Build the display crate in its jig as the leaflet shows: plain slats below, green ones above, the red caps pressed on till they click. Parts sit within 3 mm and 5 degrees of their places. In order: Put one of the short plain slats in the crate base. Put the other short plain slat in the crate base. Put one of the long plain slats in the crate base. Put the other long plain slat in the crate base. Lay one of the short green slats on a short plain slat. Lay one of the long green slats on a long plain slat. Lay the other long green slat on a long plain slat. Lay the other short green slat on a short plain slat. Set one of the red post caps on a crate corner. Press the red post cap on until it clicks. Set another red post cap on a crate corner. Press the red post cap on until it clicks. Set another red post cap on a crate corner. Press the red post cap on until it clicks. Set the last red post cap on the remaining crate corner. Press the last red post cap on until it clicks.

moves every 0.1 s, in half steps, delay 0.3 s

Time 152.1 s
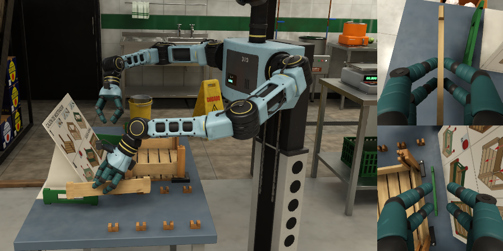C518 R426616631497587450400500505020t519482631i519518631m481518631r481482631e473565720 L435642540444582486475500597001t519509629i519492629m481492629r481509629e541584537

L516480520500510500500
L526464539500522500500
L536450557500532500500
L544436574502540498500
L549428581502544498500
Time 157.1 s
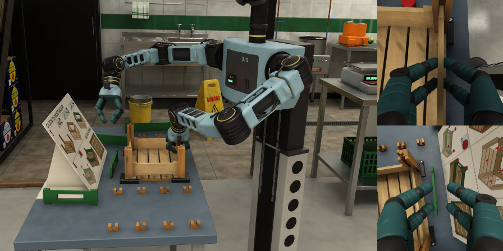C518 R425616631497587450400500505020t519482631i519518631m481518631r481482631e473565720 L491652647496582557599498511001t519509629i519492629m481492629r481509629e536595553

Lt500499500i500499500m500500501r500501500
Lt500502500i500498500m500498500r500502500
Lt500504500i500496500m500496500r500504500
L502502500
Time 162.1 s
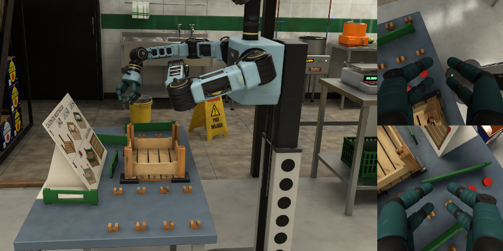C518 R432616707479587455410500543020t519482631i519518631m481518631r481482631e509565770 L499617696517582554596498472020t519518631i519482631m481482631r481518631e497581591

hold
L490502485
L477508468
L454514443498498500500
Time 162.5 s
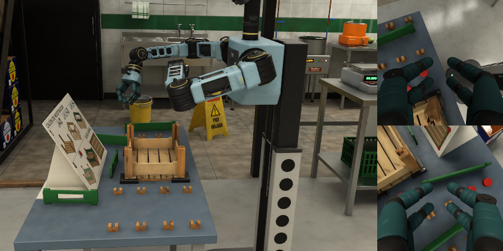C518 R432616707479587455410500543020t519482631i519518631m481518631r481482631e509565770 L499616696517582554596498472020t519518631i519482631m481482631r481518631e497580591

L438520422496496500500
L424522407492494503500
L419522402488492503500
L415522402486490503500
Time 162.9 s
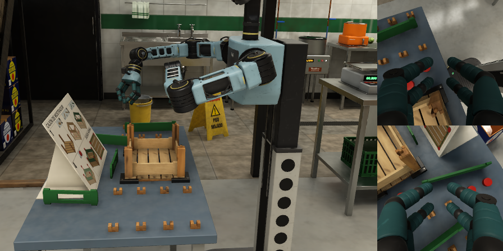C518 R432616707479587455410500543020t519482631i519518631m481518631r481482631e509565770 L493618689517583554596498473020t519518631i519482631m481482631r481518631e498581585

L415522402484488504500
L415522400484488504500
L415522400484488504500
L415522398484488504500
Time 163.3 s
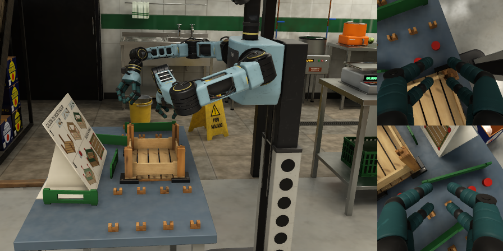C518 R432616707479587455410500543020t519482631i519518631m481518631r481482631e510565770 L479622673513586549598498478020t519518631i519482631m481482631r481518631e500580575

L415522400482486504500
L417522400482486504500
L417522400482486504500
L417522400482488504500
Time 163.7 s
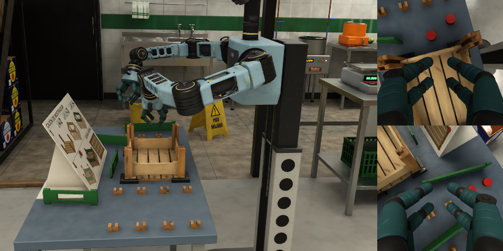C518 R432616707479587455410500543020t519482631i519518631m481518631r481482631e510565771 L465626657509590542599497485020t519518631i519482631m481482631r481518631e502578569

L415522400484488504500
L415524400484488504500
L417528402483488506500
L420532404483486506500
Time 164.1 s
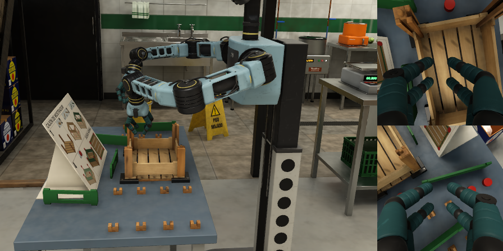C518 R432616707479587455410500543020t519482631i519518631m481518631r481482631e510565771 L451630640505594534600498493020t519518631i519482631m481482631r481518631e503576567

L424536409482486504500
L438532424486490503500
L454526445488492503500
L472516467
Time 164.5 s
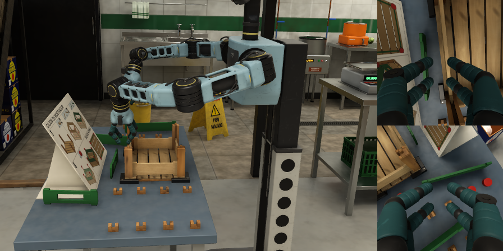C518 R432616707479587455410500543020t519482631i519518631m481518631r481482631e510565771 L437635624501597526600499500020t519518631i519482631m481482631r481518631e501575569

hold
hold
hold
hold
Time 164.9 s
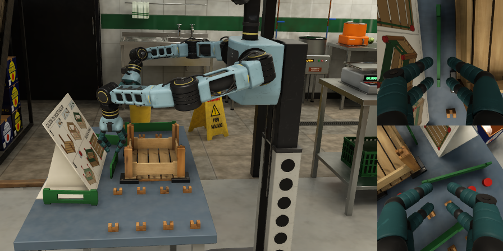C518 R432616707479587455410500543020t519482631i519518631m481518631r481482631e510565771 L431639617500598521600499503020t519518631i519482631m481482631r481518631e500575572

L504516498
L504536496
L504560496
L502574498t500497500i500503500m500503500r500497500
L502568498t500494498i500509497m500510497r500491497
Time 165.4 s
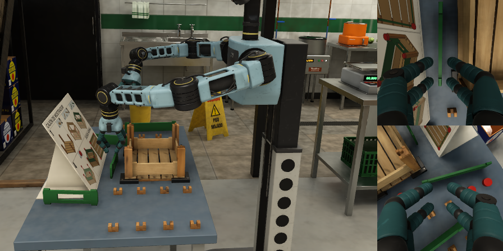C518 R432616707479587455410500543020t519482631i519518631m481518631r481482631e510565771 L431640617499598521600500504020t519518631i519482631m481482631r481518631e500576572

L504554498t500497500i500503500m500503500r500497500
L504532500t500492497i500512496m500513495r500488496
Lt500501501i500497501m500498501r500502501
Li500497501
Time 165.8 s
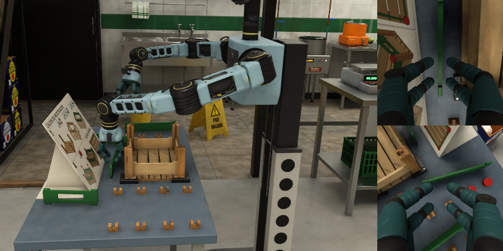C518 R432616707479587455410500543020t519482631i519518631m481518631r481482631e510565771 L431651617500598521600500503012t519514630i519486630m481486630r481514630e500580576

Lt500498499i500503499m500503499r500496499
L502500498t500484492i500523488m500523488r500477488
Lt500474484i500538474m500538473r500462474
Lt500499500i500502500m500503499r500497499
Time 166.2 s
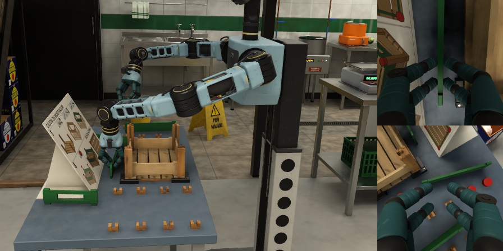C518 R432616707479587455410500543020t519482631i519518631m481518631r481482631e510565771 L431654617499598521600500503011t519514631i519487630m481487630r481513630e500581576

Lt500489496i500518491m500520490r500480490
Lt500479488i500532477m500534476r500466476
Lt500474483i500537470m500539469r500461469
L504492500m500538469
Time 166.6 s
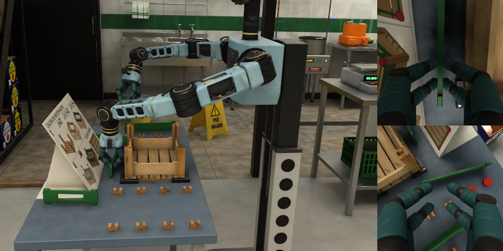C518 R432616707479587455410500543020t519482631i519518631m481518631r481482631e510565771 L431654616499598521600500503003t519510629i519491629m481491629r481510629e500581576

L504482500t500475484i500536471
L504464498t500476485
L502448498
L502436498
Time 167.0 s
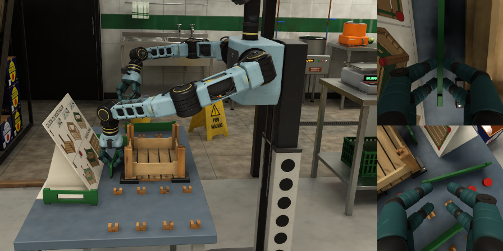C518 R432616707479587455410500543020t519482631i519518631m481518631r481482631e510565771 L431654617499598521600500504001t519509628i519492629m481491629r481509629e500581576

L504434500
L504444500
L504460500
L502476498
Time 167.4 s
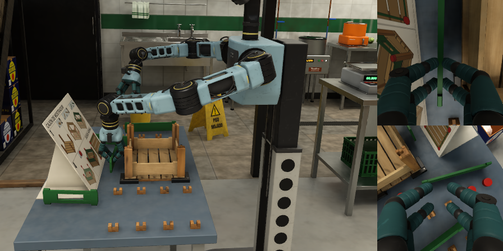C518 R432616707479587455410500543020t519482631i519518631m481518631r481482631e510565771 L431646616499598521600500503001t519509628i519492629m481491629r481509629e500577573

L502488498
hold
hold
hold
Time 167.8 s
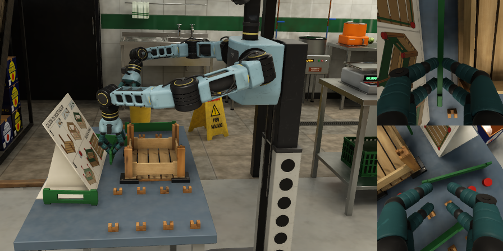C518 R432616707479587455410500543020t519482631i519518631m481518631r481482631e510565771 L431640616499598521600500504001t519509628i519492629m481491629r481509629e500575572

L506488499500494500500
L508476497500488500500
L512456497500476500500
L514436497500466500500
L518420496500458500500
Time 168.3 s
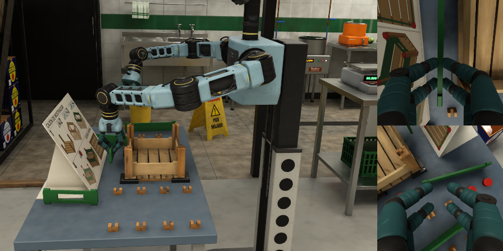C518 R432616707479587455410500543020t519482631i519518631m481518631r481482631e510565771 L431639617499598521600500505001t519509628i519492629m481491629r481509629e500574571

L518412496502454500500
L517408494502452500500
L519408494500450500500
L521410494500450500500
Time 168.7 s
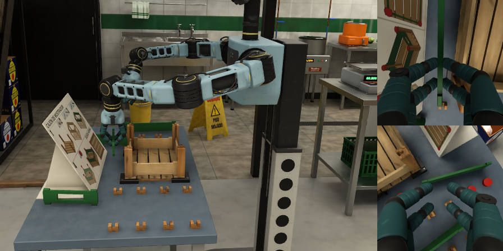C518 R432616707479587455410500543020t519482631i519518631m481518631r481482631e510565771 L433629616495598520597501524001t519509628i519492629m481491629r481509629e502570565

L526414495500450500500
L535424492500450500500
L545438489500450500500
L561456486500450500500
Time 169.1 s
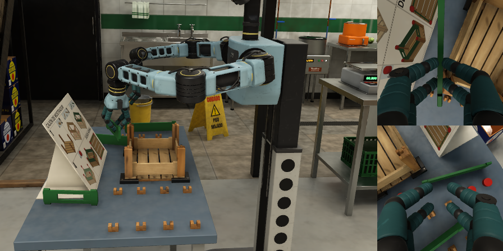C518 R432616707479587455410500543020t519482631i519518631m481518631r481482631e510565771 L435614615489598518587501550001t519509628i519492629m481491629r481509629e504564560

L573472482500450500500
L582486481500452500500
L590494478500452500500
L592498478500450498500
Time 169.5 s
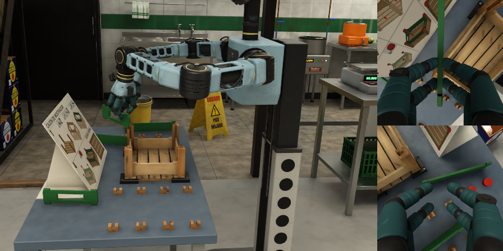C518 R432616707479587455410500543020t519482631i519518631m481518631r481482631e510565771 L443604614484598514569502572001t519509628i519492629m481491629r481509629e509561554

L594500478500450498500
L594502478500450498500
L592508480500450498500
L584518481500450498500
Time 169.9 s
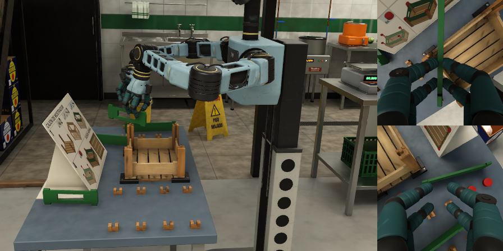C518 R432616707479587455410500543020t519482631i519518631m481518631r481482631e510565771 L457603611480598508546502589001t519509628i519492629m481491629r481509629e516561546

L579530484500450498500
L569544485500452498500
L557556488500452498500
L543564491500460498500e513514491
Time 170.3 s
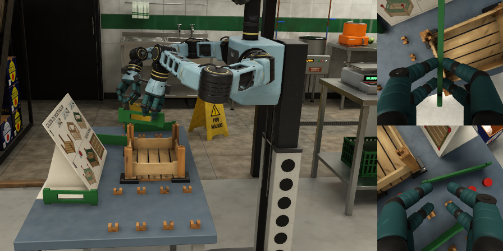C518 R432616706479587455410500543020t519482631i519518631m481518631r481482631e509565770 L471604608478598502520502598001t519509628i519492629m481491629r481509629e523561541

L532562495500470500500t500477486i500537470r500462469e508516497
L520544496
L512524497500492500500
hold
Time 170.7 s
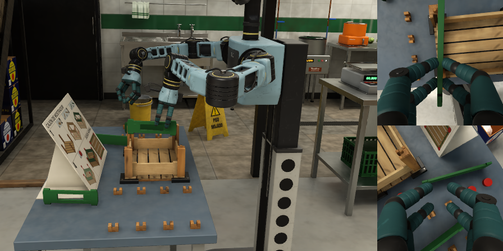C518 R432616706479587455410500543020t519482631i519518631m481518631r481482631e509565770 L479614606479598497494502600001t519509628i519492629m481491629r481509629e526564539

hold
L502500500
hold
hold
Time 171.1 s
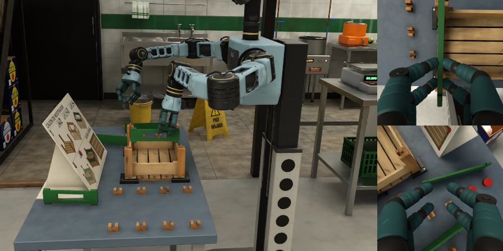C518 R432616706479587455410500543020t519482631i519518631m481518631r481482631e509565770 L481618605479598496489502599001t519509628i519492629m481491629r481509629e526565539

hold
L502500500
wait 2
L500508500
L498516500500500498500
L498524500
L500532500
L502542502
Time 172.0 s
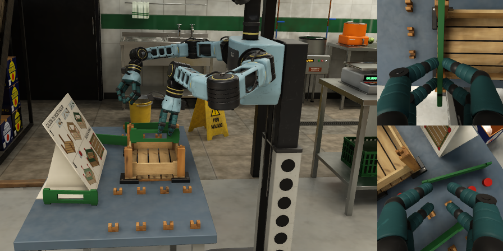C518 R432616706479587455410500543020t519482631i519518631m481518631r481482631e509565770 L481619605479598495489502599001t519509628i519492629m481491629r481509629e526566539

L502554500502500500500
L502564500
L502570500
L502558500
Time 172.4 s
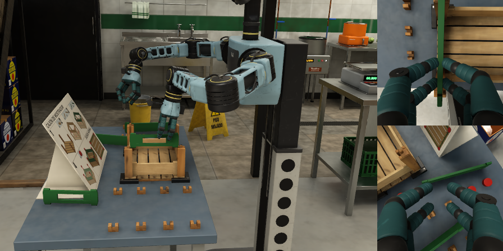C518 R432616706479587455410500543020t519482631i519518631m481518631r481482631e509565770 L480625606480598495489502599001t519509628i519492629m481491629r481509629e526568540

L502540500
L502522500
Lt500482491i500530479m500531478r500469478
Lt500494497i500511494m500512494r500488494
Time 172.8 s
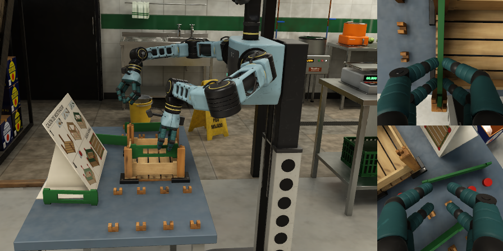C518 R432616706479587455410500543020t519482631i519518631m481518631r481482631e509565770 L480635606480598496489502599001t519509628i519492629m481491629r481509629e526572540

Lt500501500i500499500m500499500r500501500
Lt500503500i500497500m500497500r500503500
Lt500503500i500497500m500497500r500503500
hold
